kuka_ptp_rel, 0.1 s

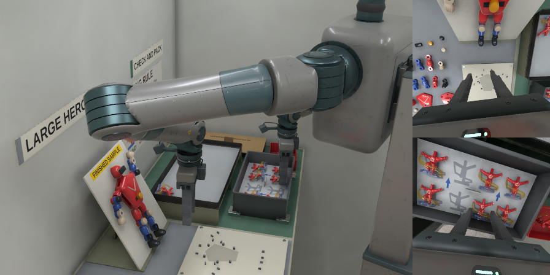R joints 29 53 -71 130 -137 87 44, 345 -251 59, 0 0 -100, 47 -88 0, 54. L joints 86 52 -124 133 -119 66 -63, 394 258 151, 0 0 -100, 47 -89 0, 54. Torso joints 887. Base. Camera -278 1175 907, 51 -75 -41, -82 -57 2

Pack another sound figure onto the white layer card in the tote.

R: PTP_REL {A1 0.57, A2 0.21, A3 0.38, A4 0.94, A5 0.83, A6 0.88, A7 0.31}
R: GRIP(63.1)
